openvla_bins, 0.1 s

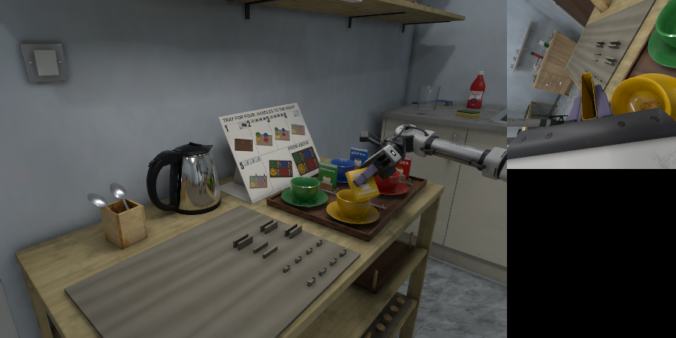R 271 36 859, -76 56 -34, -18 33 93, 16. Base. Camera 461, -1 -94 -34

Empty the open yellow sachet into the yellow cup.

129 128 129 128 128 128 32 128 128 128
